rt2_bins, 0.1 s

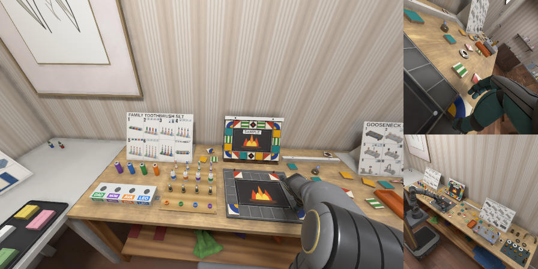R 345 -242 41, 0 -2 -100, 3 -100 2, 53, tips 13 6 105, 17 72 105, 3 72 105. Base. Camera 28 164 616, 83 6 -55, 7 -100 0

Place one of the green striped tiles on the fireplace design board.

0 130 126 134 128 128 142 86 128 128 128 128 128 128 128 128 128 128 128 128
